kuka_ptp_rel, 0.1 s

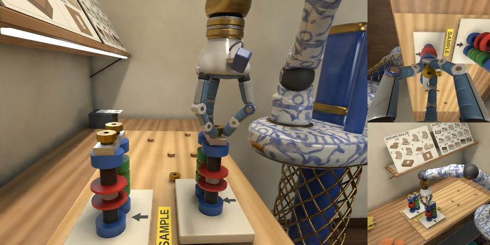R joints -57 42 -44 78 29 72 56, 522 271 197, 0 -1 -100, 71 -70 0, 22, tips 0 -18 144, 18 1 144, -10 18 144. Torso joints 525. Base. Camera 713 600 300, -35 -91 -25, -94 35 4

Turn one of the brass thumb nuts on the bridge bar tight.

PTP_REL {A1 0.03, A2 -0.20, A3 -0.08, A4 -0.30, A5 -0.15, A6 0.45, A7 0.09}
GRIP(23.6)
SET_middle({middle_x -0.9, middle_y 0.3, middle_z 0.2})
